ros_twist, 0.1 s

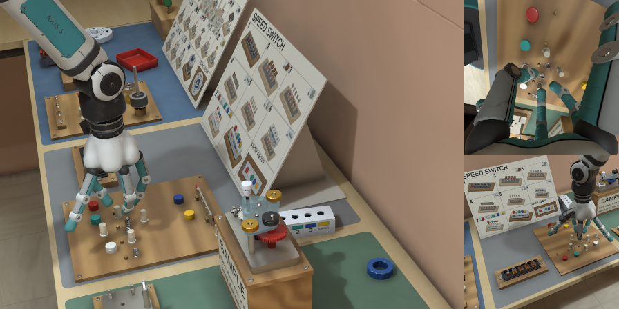R 512 169 872, 0 0 -100, 76 -65 0, 31, tips 0 -23 147, 112 -36 129, 14 19 147, -14 19 147, -111 -36 131. Camera 335 -1027 1642, 28 82 -50, 93 -35 -6

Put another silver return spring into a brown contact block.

twist: {linear: {x: 0.001, y: -0.223, z: -0.019}, angular: {x: -0.01, y: 0.03, z: -0.53}}
gripper: {position: 0.031}
thumb: {thumb_x: 0.000, thumb_y: 0.000, thumb_z: 0.000}
index: {index_x: 0.000, index_y: 0.000, index_z: 0.000}
middle: {middle_x: 0.000, middle_y: 0.000, middle_z: 0.000}
ring: {ring_x: 0.000, ring_y: 0.000, ring_z: 0.000}
little: {little_x: 0.000, little_y: 0.000, little_z: 0.000}
